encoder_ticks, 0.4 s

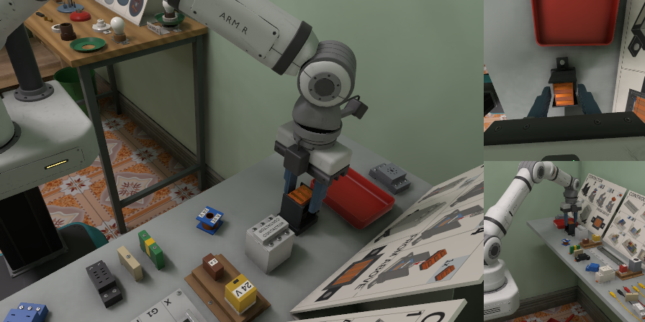R joints -36 49 67 0 64 -57, 602 403 64, 0 1 -100, 100 5 0, 45. Torso joints 463. Camera 880 29 502, -59 50 -63, 62 79 4
1633,2604,2816,2053,2771,1404,45,463

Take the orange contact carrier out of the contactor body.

1634,2602,2819,2054,2769,1403,23,463
